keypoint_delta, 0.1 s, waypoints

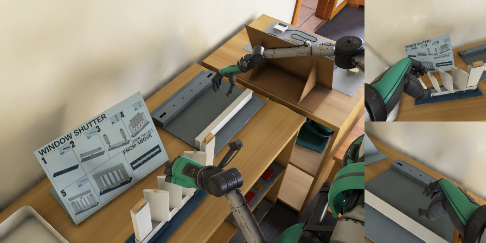R 166 1072 1199, -18 94 -30, -86 0 51, 42, tips 15 18 124, 21 75 126, 4 76 125, -13 76 122, -27 78 109. L 11 867 621, -1 92 39, 87 19 -45, 44, tips 12 -17 124, 21 -76 126, 4 -77 125, -12 -77 121, -28 -79 109. Base. Camera 1174, 0 72 69, 100 0 0

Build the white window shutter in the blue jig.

R500499498495500504503500499t500500500i500500500m500500500l500500500 L500500499503500498495498501t500501500i500500500m499500500r500501500l501500500 B485513451
